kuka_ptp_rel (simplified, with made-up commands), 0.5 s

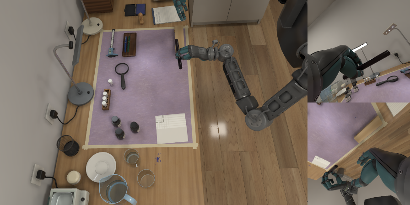R joints 70 50 -59 78 120 -101 114, 535 -209 287, -26 95 -15, -16 -20 -97, 60, tips 15 9 124, 23 84 126, 6 84 125, -10 40 66. L joints 31 22 -62 116 -48 -74 79, 561 19 222, 83 -3 -56, -56 -12 -82, 12, tips 15 -33 124, 24 -59 126, 6 -60 125, -10 -43 56. Torso joints 375. Base. Camera 624 813 1243, 6 -47 -88, -100 0 -7

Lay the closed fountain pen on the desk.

R: PTP_REL {A1 -0.03, A2 0.04, A3 -0.01, A4 -0.01, A5 -0.02, A6 0.00, A7 -0.07}
R: GRIP(60.2)
L: PTP_REL {A1 8.06, A2 1.45, A3 7.56, A4 -9.06, A5 42.31, A6 4.94, A7 -20.08}
L: GRIP(0.5)
